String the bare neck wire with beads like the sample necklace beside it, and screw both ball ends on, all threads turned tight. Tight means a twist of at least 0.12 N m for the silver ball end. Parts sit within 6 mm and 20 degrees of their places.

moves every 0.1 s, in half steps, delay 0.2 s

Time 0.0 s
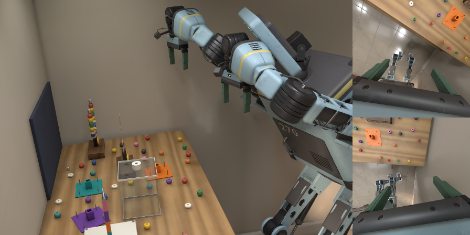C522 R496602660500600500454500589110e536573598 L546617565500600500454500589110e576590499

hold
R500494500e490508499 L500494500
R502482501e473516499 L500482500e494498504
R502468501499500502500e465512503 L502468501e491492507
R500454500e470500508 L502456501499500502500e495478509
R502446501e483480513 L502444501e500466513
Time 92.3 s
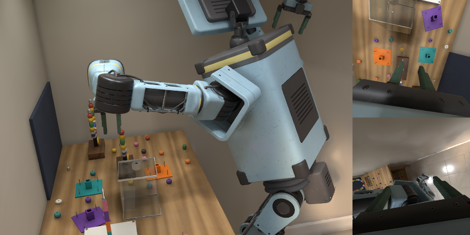C522 R614571664472594519596527508110e554529663 L433638562495599488400494498038e456577494

L446562456484532503500
L444564459486532504500
L442564461485532506500
L440564464485532506500e491532507
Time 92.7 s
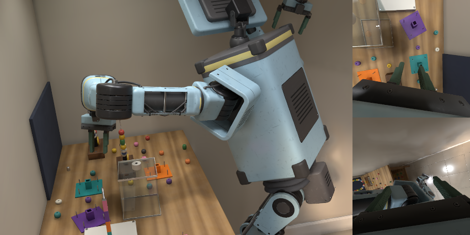C522 R614571664472594519596527508110e554529663 L421651552488597478403493523038e455582493

L438564470485532506500e489530513
L437562474483532505500e486530521
L434560477483532505500
L433560479485532506500e488536521
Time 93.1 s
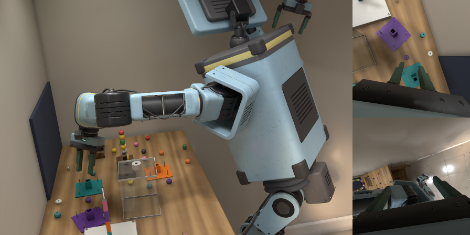C522 R614571664472594519596527508110e554529663 L407666545479593471412494546038e452589496

L427554483485532506500e489534526
L426548489485530506500
L437532497490524505500
L455520501493516502500
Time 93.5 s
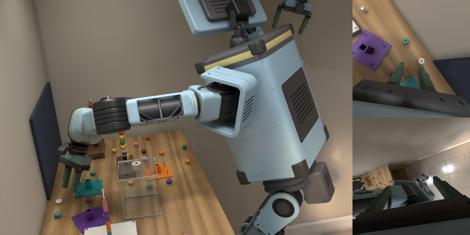C522 R614571664472594519596527508110e554528663 L392678540468589467426498567038e449596503

L476506502497508501500
hold
hold
hold
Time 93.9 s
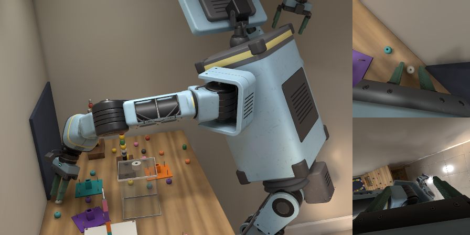C522 R614571664472594519596527508110e554528663 L384682540464587466433501574038e448598507

L499512504499500502500
L500524506
L501526503
L500522500
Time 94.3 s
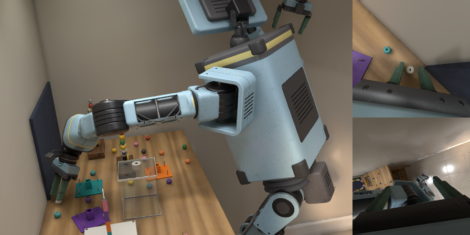C522 R614571664472594519596527508110e554528663 L384684541463586466433500574038e448599508

L500512500
hold
hold
L500500500500500500463
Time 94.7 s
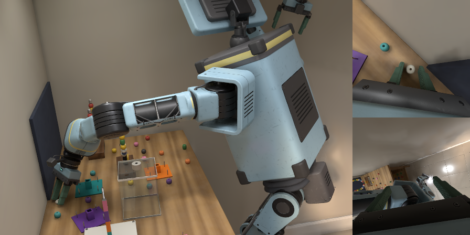C522 R614571664472594519596527508110e554528663 L384688541463586466433500574038e448600509

hold
hold
hold
L502484505500504500500
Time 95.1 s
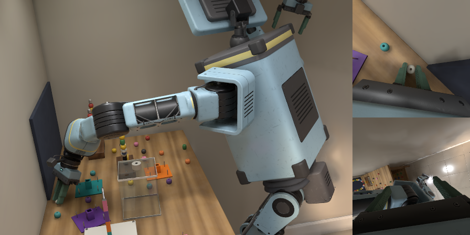C522 R614571664472594519596527508110e554528663 L384688541463586466433500574022e448600509

L505458510500512500500
L512430521500520500500
L523412531501526498500
L529406544501530498500
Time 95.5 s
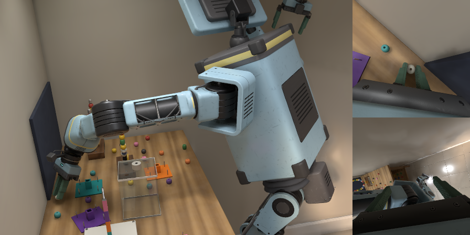C522 R614571664472594519596527508110e554528663 L385679544460586470440500580022e449596505

L534410550500530500500e512454477
L538414555500530500500
L543418559500528500500
L547424565500528500500
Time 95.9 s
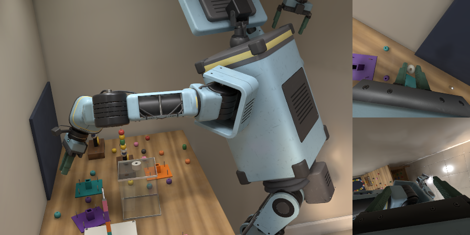C522 R614571664472594519596527508110e554529663 L393659554454586480460500592022e451587499

L550428570500530500500
L551434573499530497500
L554442576499530497500e497464527
L559448580500530500500e498464535
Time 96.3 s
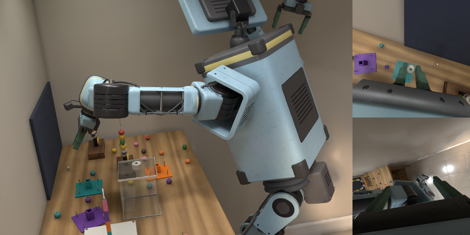C522 R614571664472594519596527508110e554528663 L404643569451586490481500598022e452580501

L560452582502530501500e497468539
L562462583501530498500e496472541
L563466587500530500500
L567478589500530500500
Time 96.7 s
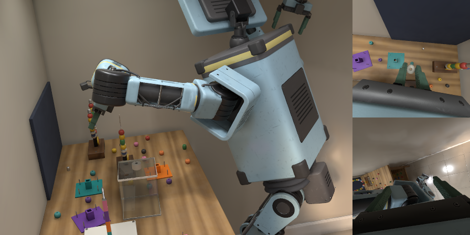C522 R614571664472594519596527508110e554529663 L417632587450587502504500600022e451573509

L566488591500530500500
L560496578501526498500
L544504557501518498500
L526506534502512501500
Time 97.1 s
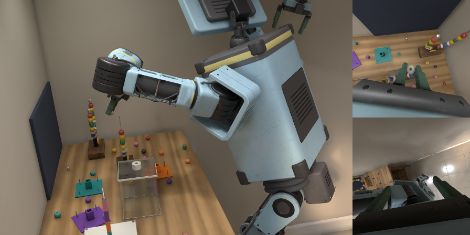C522 R614571664472594519596527508110e554529663 L432629605452587512526501597022e450569522

L510504514
hold
hold
hold
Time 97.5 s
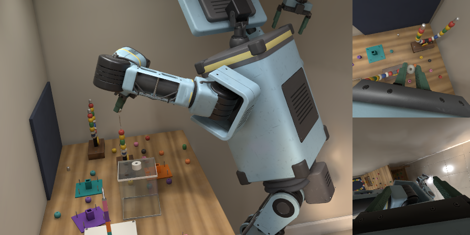C522 R614571664472594519596527508110e554529663 L435630610452586516531500595022e450569526

hold
L500506500e502494501
L501514498
L501522498
L500524500
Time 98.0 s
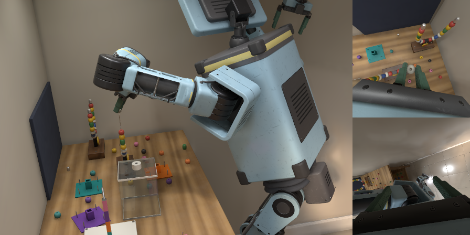C522 R614571664472594519596527508110e554529663 L435631610452586516531500595022e450569526

L500520500
L500516500
L500510500
hold
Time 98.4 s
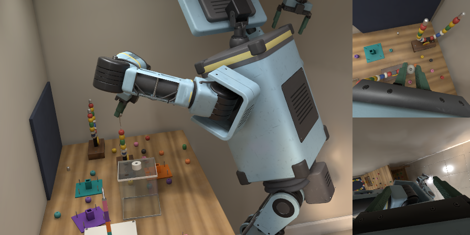C522 R614571664472594519596527508110e554529663 L435636610452586515531500595022e449571526

hold
L500500500500500500515
hold
hold
hold
